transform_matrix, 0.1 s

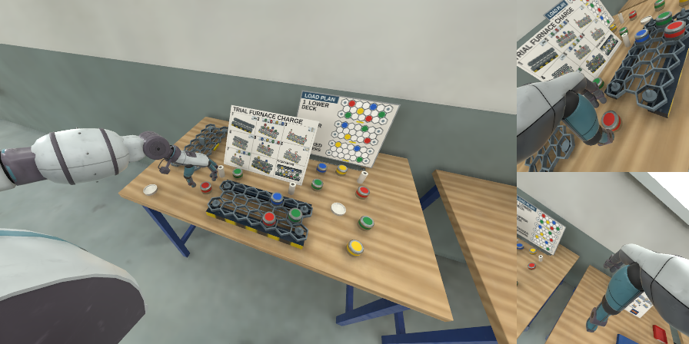R 565 -634 620, 0 0 -100, 100 0 0, 119, tips 21 -14 152, 30 130 154, 6 130 155. L 551 435 77, -1 0 -100, -79 61 0, 66, tips 22 -15 153, 34 -101 155, 9 -101 155. Base. Head 20 46. Camera 136 28 674, 65 24 -72, 34 -94 0
right matrix: -0.001 1.000 -0.003 0.565 1.000 0.001 0.003 -0.634 0.003 -0.003 -1.000 0.620; gripper: 0.119; thumb: 0.021 -0.014 0.152; index: 0.030 0.130 0.154; middle: 0.006 0.130 0.155
left matrix: -0.611 -0.792 -0.007 0.551 -0.792 0.611 -0.001 0.435 0.005 0.005 -1.000 0.077; gripper: 0.066; thumb: 0.022 -0.015 0.153; index: 0.034 -0.101 0.155; middle: 0.009 -0.101 0.155
base: 0.000 0.000 0.000
head: 0.347 0.803

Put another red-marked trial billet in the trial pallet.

right matrix: -0.001 1.000 0.000 0.565 1.000 0.001 0.003 -0.635 0.003 0.000 -1.000 0.619
left matrix: -0.610 -0.792 -0.004 0.550 -0.792 0.610 0.004 0.435 0.000 0.005 -1.000 0.072; thumb: 0.022 -0.014 0.153
